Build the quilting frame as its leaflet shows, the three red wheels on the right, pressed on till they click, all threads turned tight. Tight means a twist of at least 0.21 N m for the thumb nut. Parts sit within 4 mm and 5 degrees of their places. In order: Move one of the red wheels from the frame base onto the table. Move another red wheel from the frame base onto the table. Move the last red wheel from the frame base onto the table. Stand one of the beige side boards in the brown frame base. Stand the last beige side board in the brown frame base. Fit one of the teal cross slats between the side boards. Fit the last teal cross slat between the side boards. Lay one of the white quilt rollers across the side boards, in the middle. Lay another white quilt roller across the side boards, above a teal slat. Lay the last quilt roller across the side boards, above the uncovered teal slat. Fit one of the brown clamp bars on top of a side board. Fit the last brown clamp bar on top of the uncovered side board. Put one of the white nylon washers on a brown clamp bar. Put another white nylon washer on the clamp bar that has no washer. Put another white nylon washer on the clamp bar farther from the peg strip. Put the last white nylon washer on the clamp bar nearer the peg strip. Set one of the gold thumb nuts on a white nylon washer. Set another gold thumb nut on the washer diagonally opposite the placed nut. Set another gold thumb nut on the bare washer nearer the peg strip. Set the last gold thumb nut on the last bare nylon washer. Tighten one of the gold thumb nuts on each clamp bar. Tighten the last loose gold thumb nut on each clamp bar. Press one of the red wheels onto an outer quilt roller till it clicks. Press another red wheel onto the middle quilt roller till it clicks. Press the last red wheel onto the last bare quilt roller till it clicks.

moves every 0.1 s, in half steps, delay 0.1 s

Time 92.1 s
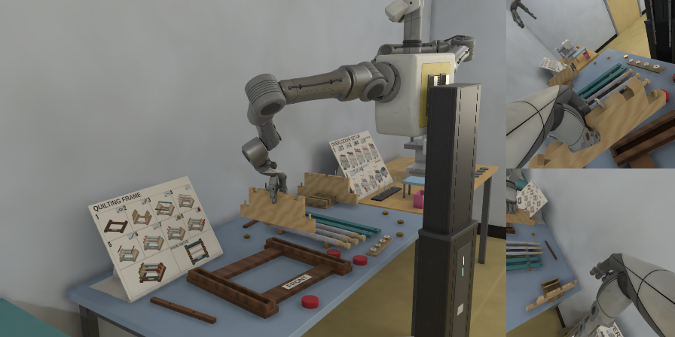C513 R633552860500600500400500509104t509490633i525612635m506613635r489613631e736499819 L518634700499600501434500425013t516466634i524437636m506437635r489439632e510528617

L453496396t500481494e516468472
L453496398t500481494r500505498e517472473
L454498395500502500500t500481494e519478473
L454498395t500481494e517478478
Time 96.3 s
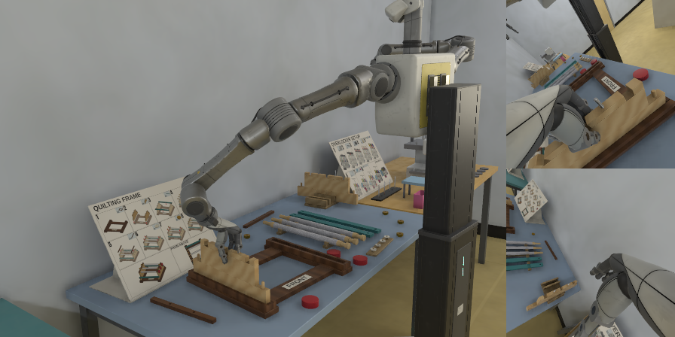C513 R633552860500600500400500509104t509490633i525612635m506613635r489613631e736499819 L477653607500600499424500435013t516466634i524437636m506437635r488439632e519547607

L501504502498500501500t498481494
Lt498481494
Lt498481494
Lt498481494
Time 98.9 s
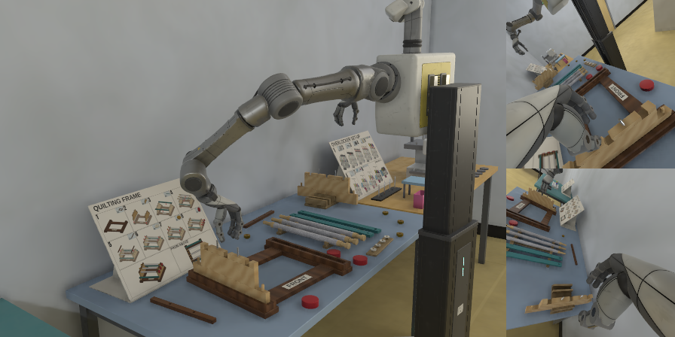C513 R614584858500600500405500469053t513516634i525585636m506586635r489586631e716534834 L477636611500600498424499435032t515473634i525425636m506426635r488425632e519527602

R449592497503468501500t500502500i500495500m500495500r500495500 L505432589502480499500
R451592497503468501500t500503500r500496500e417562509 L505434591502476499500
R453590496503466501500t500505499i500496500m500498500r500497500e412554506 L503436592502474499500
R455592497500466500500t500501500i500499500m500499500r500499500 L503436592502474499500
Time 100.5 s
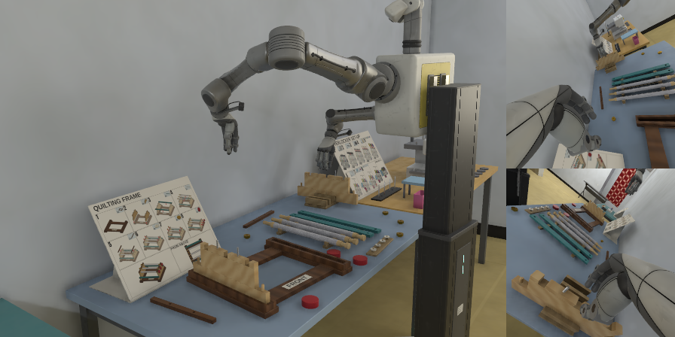C513 R590638856500600500440500420032t515527634i525574636m506575635r489575631e672565833 L478579686501600499483499402032t515473634i525425636m506426635r488425632e525495602

L510416572501474502500
L512418566503476501500
L512422560502478499500
L511434547500484500500
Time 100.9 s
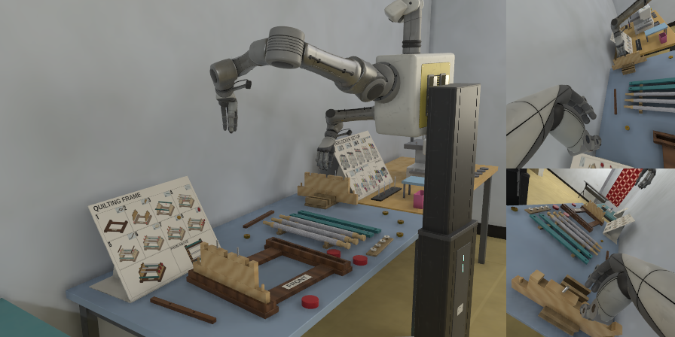C513 R590638856500600500440500420032t515527634i525574636m506575635r489575631e672565833 L479562701500600499501499400032t515473634i525425636m506426635r488425632e524495604

L509452531501492502500
L506474515
R502498499
hold
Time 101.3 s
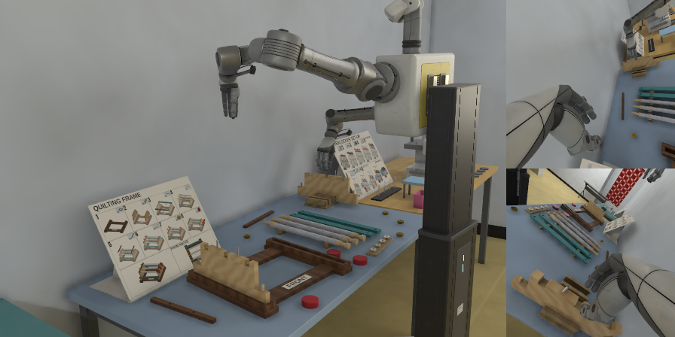C513 R589639856500600500440500420032t515527634i525574636m506575635r489575631e672565833 L480552709500600499508499400032t515473634i525425636m506426635r488425632e521497606

hold
hold
hold
R502512499
R502528499
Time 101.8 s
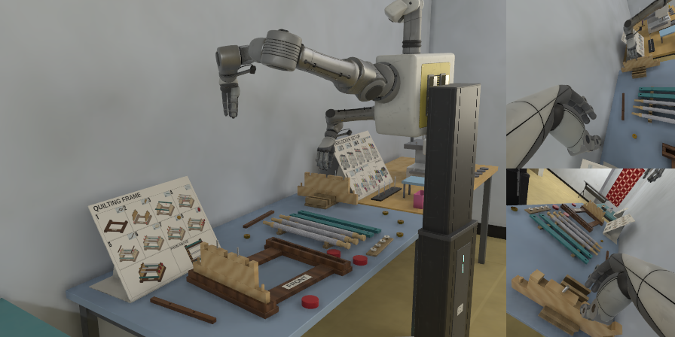C513 R589638856500600500440500420032t515527634i525574636m506575635r489575631e672565833 L480552709500600500508500400032t515473634i525425636m506426635r488425632e521497606

R504542498
R504548498
R502552499
R502552499
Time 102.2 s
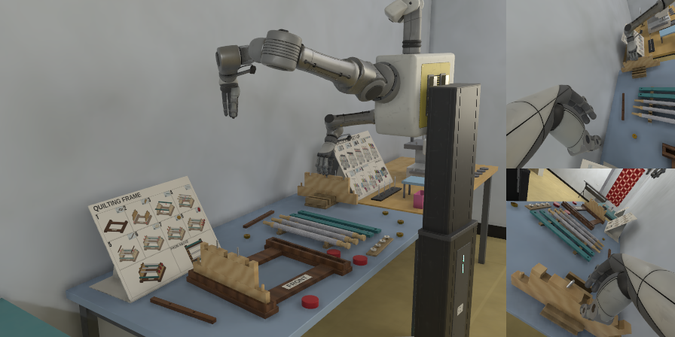C513 R589645856500600499440500420032t515527634i525574636m506575635r489575631e669569831 L480552709500600500508500400032t515473634i525425636m506426635r488425632e521497606

R501544497
R501534497503498501500
R502518499
hold
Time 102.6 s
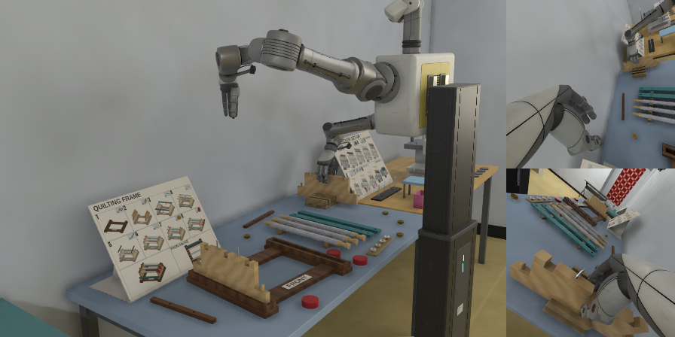C513 R589656856500600500441500420032t515527634i525574636m506575635r489575631e664573828 L480552709500600500508500400032t515473634i525425636m506426635r488425632e521497606

hold
hold
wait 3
R503498501
hold
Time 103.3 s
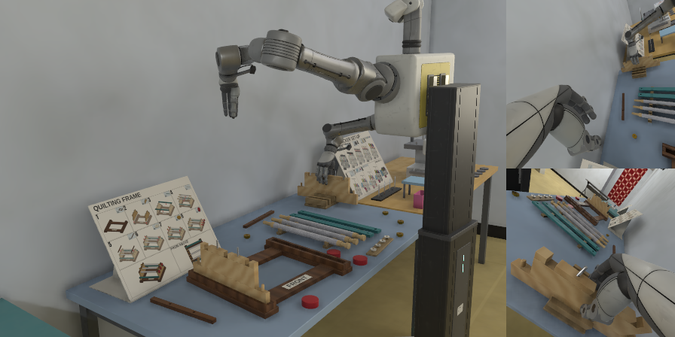C513 R589657856500600500441500419032t515527634i525574636m506575635r489575631e663573828 L480552709500600500508500400032t515473634i525425636m506426635r488425632e521497606

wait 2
Rt500503500i500496500m500496500r500496500
Rt501505500i500494500m500495500r500495500
R504498498i500494500m500495500r500495500
Rt501504500i500494500m500495500r500495500
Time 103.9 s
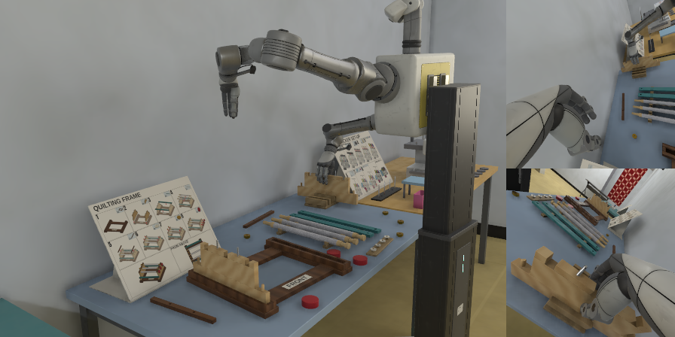C513 R589657857500600500441500419026t515529634i525571636m506572635r489572631e663573828 L480552709500600500508500400032t515473634i525425636m506426635r488425632e521497606

Rt500503500i500494500m500495500r500495500
Rt500503500i500494500m500495500r500495500
Rt501504500i500499499m500495500r500495500
Rt500499500m500495500r500495500
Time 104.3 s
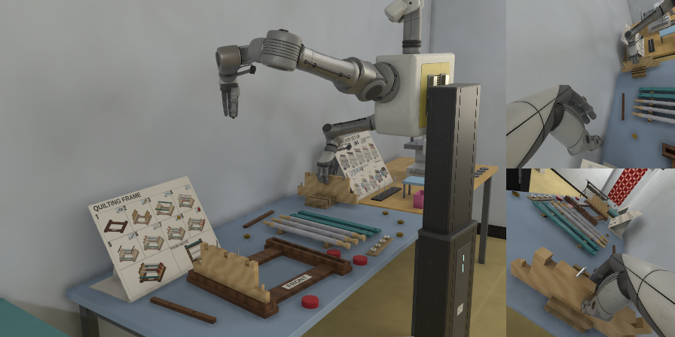C513 R589657857500600500441500419016t516533634i525565636m506566636r489566631e663573828 L480552709500600500508500400032t515473634i525425636m506426635r488425632e521497606

Rt500504499i500495499m500499499r500493500
Rt501512496i499491498m500498498r500498499
Rt502520494i498488497m500497498r500497499
Rt502521493m500496498r500496498
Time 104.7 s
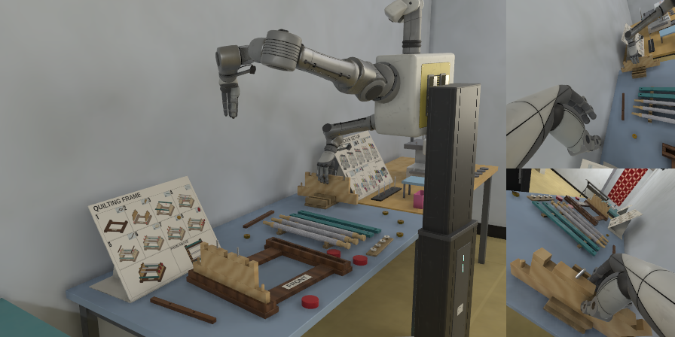C513 R589657857500600500441500419015t516532634i525563635m506564635r489562632e663573828 L480552709500600500508500400032t515473634i525425636m506426635r488425632e521497606

R504488498t502520494r500497499e499490507
R504470498t502519494r500496499
R502448499t502519494i499488496
R500430496t502519494r500496498
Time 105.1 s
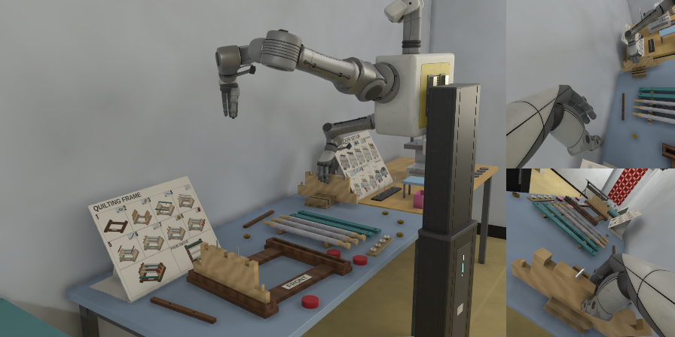C513 R589656857500600500441500419013t516534634i525563636m506563635r489563632e665572829 L480552709500600500508500400032t515473634i525425636m506426635r488425632e521497606

R496422476498502501500t502519494
R487428447t502519494
R475446419500502500500t502519494
R467464405500504500500t502519494r500497499e515502500
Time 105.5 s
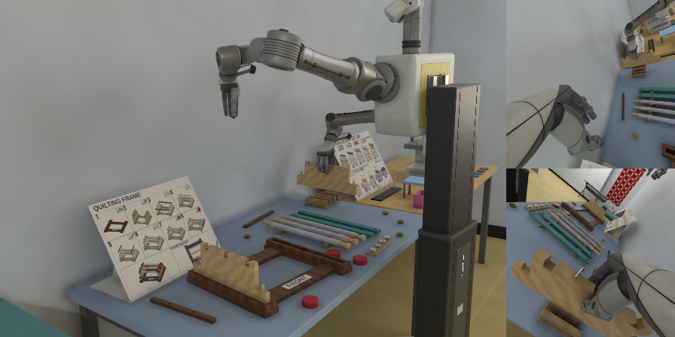C513 R588641852500600500440500420013t516534634i526562636m507563635r489563632e673568832 L480552709500600500508500400032t515473634i525425636m506426635r488425632e521497606

R461478397t502519494m500497499e503508497
R460486398498502501500t502519494e492514492
R460492398498502501500t502519494e483520490
R459494402t502519494i497488495e479520487
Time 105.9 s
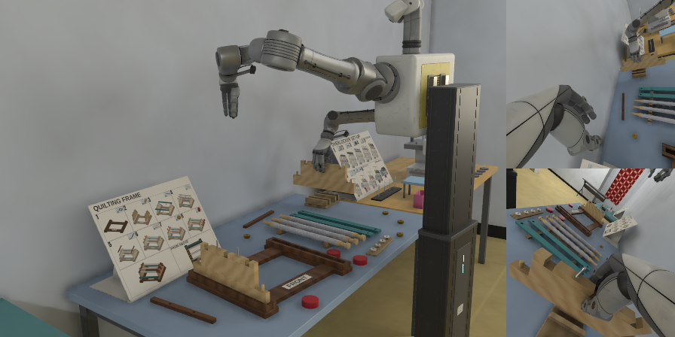C513 R581636834500600501439501421013t516534634i526562636m507564635r489563632e676569832 L480552709500600500508500400032t515473634i525425636m506426635r488425632e521497606

R465496415499502503500t502519494r500496498e475520487
R475496439499502503500t502519494e478516490
R486498462t502519494e484512494
R496496484t502519494r500498499e490504498
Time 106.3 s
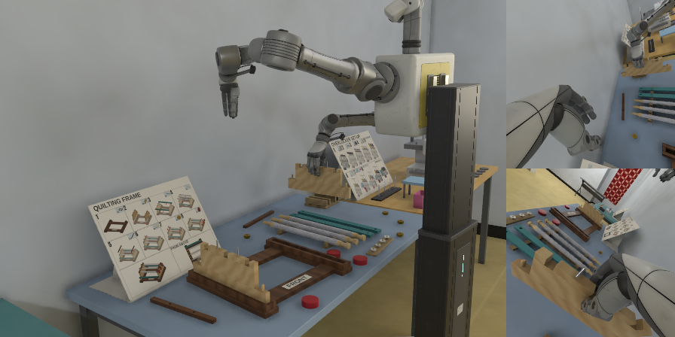C513 R572636814500600500437500422013t516534634i524563636m507563635r489562631e672573829 L480552709500600500508500400032t515473634i525425636m506426635r488425632e521497606

Rt502519494
Rt502519494
Rt502519494
Rt502519494 B496501500
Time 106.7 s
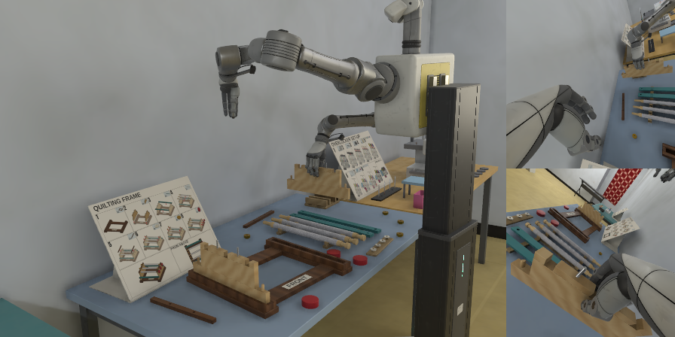C513 R571636812500600500437500422013t516534634i524563636m507563635r489563631e671573829 L480552709500600500508500400032t515473634i525425636m506426635r488425632e521497606

Rt502519494 B486506500
Rt502519494 B472512500
Rt502519494 B459517501
Rt502519494 B450519501
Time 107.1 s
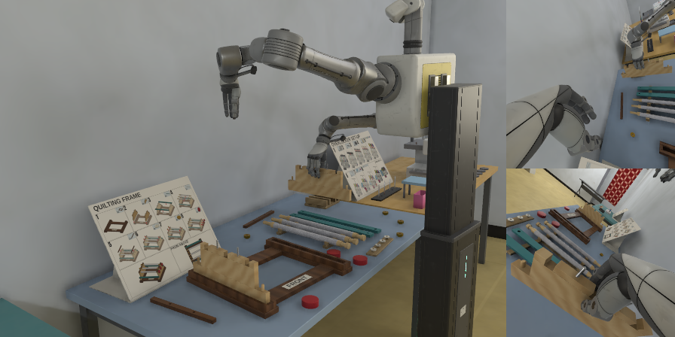C513 R573637808500600499437499422013t516534634i524563636m507563635r489563631e674573823 L482553705500600499508499400032t515473634i525425636m506426635r488425632e524497600

Rt501519494 B447521501
Rt501519494 B450520501
Rt501519494 B459517501
Rt501519494 L495504513499500498500 B472511501
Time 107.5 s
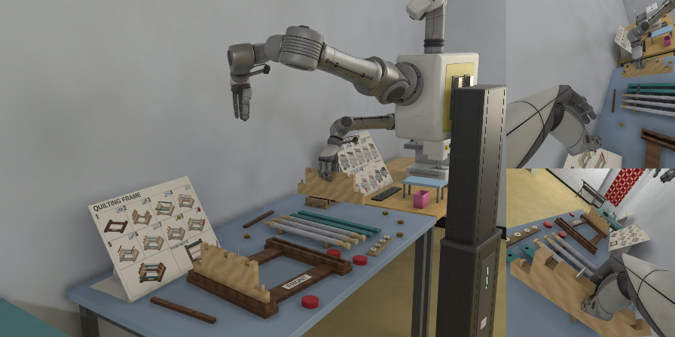C513 R583635784499600500438500422013t516534634i524563636m507563635r489563631e683573803 L492551680500600500508500400032t515473634i525425636m506426635r488425632e533497579

Rt501519494 B487505500
Rt501519494
Rt501519494
Rt501519494
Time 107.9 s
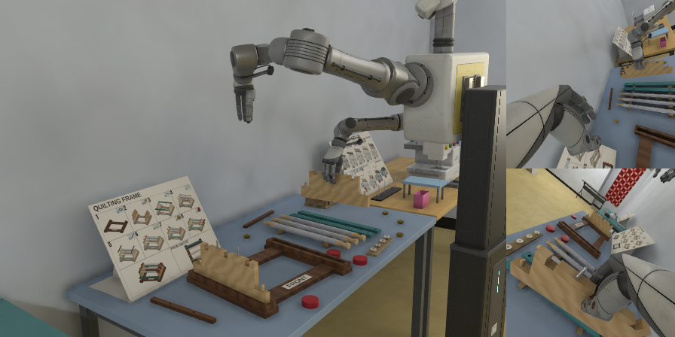C513 R585636778500600500438500422013t516534634i524563636m507563635r489563631e685573795 L494552674501600500509500400032t515473634i525425636m506426635r488425632e535499572

R505492491t501519494
Rt501519494m500498499
Rt501519494
Rt501519494
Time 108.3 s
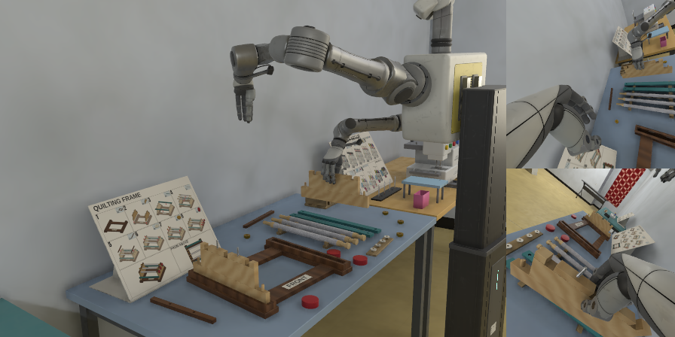C513 R585636778500600500438500422013t516534634i524563636m507563635r489563631e685573795 L495552674500600500508500400032t515473634i525425636m506426635r488425632e536497572

Rt501519494
Rt501519494
Rt501519494
R502494490t501519494
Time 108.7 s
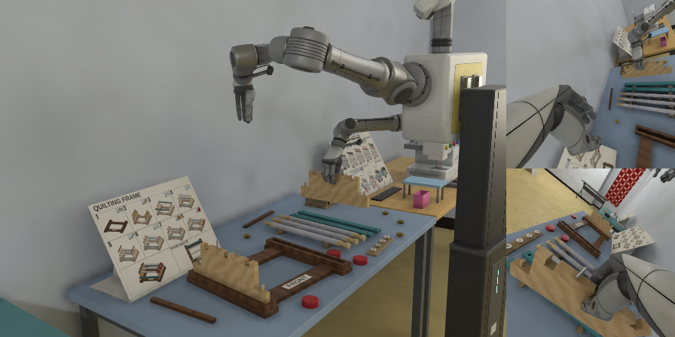C513 R585637778500600500438500422013t516534634i524563636m507564635r489563631e685573795 L494552675501600500509500400032t515473634i525425636m506426635r488425632e536498572

R497492473t501519494
R489494453500502500500t501519494
R480498430t501518494i499487495
R472500412500502500500t501518494
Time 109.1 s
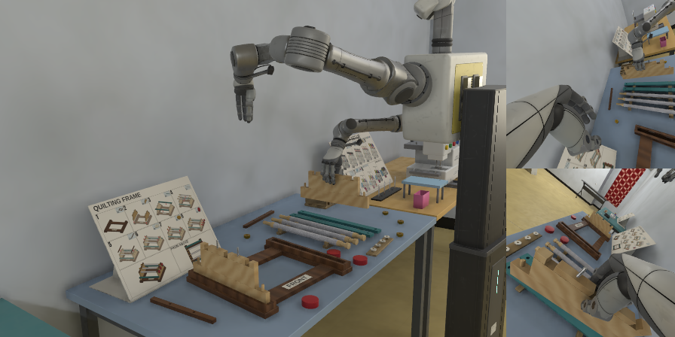C513 R584636773500600500437500422013t516534634i524563636m507564635r489563631e684575795 L495552674500600500508500400032t515473634i525425636m506426635r488425632e536497572

R467500401t501519494i498487495
R468504396501504502500t501519494
R466506397t501519494
R467506399500504500500t501519494
